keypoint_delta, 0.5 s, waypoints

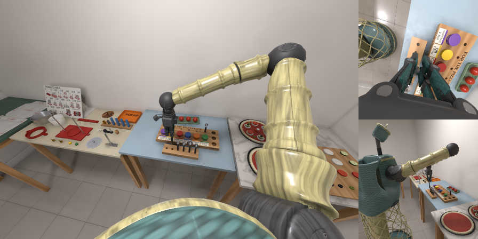R -59 551 505, -1 100 1, 19 -1 98, 13. Base. Head -24 41. Camera 741, 0 66 75, 100 0 0

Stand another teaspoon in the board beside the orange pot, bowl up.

R539426535501501506499501494 B500500500 E500500
